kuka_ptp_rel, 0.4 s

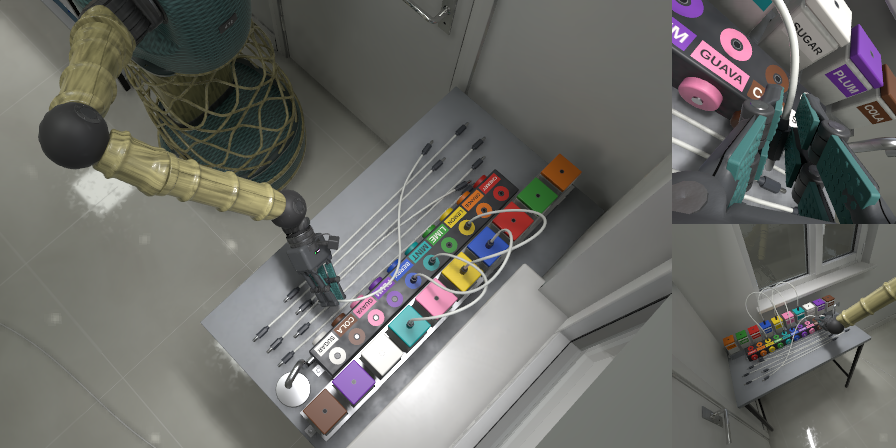R joints 134 33 20 113 34 50 92, 863 -341 130, 80 -28 -53, 2 -87 48, 14. Torso joints 563. Base. Camera 1115 -549 1630, -23 22 -95, 74 67 -2

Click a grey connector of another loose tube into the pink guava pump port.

PTP_REL {A1 -11.49, A2 5.45, A3 9.64, A4 -3.05, A5 -25.55, A6 9.18, A7 19.79}
GRIP(0.0)
SET_torso({t1 0.9})
